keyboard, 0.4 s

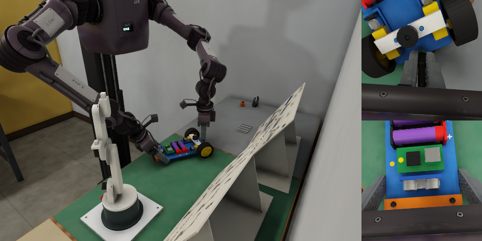R -77 524 743, 58 78 24, 38 0 -93, 99. L 97 486 814, 1 100 0, 14 -1 99, 10. Base. Camera 546, 0 45 89, 100 0 0

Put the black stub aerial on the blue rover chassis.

R> x14 L> d1 r6 s1 x10
